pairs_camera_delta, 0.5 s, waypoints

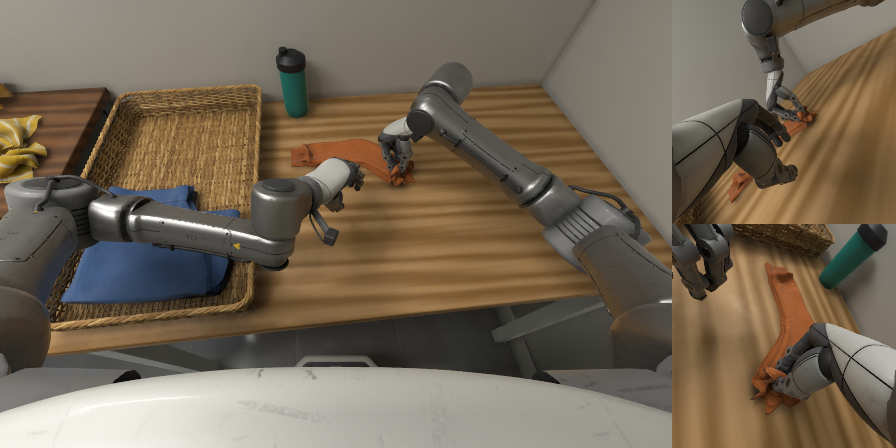R 155 -144 736, 21 66 73, -72 -40 57, 4, tips 16 37 135, 26 55 136, 6 59 136, -12 52 132. L 26 -64 639, 22 22 95, -53 84 -8, 38, tips 14 -23 134, 25 -77 135, 7 -78 135, -11 -78 132. Base. Head 0 58. Camera 1360, 0 -53 -85

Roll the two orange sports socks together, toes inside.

R: position x=-9 y=-10 z=-1 rotation rx=-11.1 ry=+10.5 rz=-6.5 grip=-4 thumb thumb_x=+3 thumb_y=+23 thumb_z=-7 index index_x=-3 index_y=-12 index_z=-5 middle middle_x=+0 middle_y=-6 middle_z=-3 ring ring_x=+0 ring_y=+0 ring_z=+0 | L: position x=+0 y=+0 z=+0 grip=+1 thumb thumb_x=+0 thumb_y=+0 thumb_z=+0 index index_x=+0 index_y=+0 index_z=+0 middle middle_x=+0 middle_y=+1 middle_z=+0 ring ring_x=+0 ring_y=+0 ring_z=+0 | base forward=+0 left=+0 turn_left=+0.0
